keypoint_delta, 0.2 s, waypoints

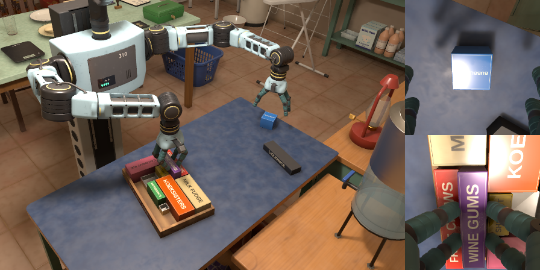R -64 833 902, 2 100 -1, -86 1 -51, 20, tips 18 -18 130, 19 19 130, -19 19 131, -19 -17 130. L 322 817 1237, 0 100 0, 89 0 -45, 112, tips 19 66 131, 19 -65 131, -19 -65 131, -19 65 131. Base. Camera 913, 3 62 78, 100 -5 0

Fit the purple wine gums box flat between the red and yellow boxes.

R499509501488501492513501507t500510496i500483493m500483493r500516493 L499499500t500500500i500500500m500500500r500500500 B500500500
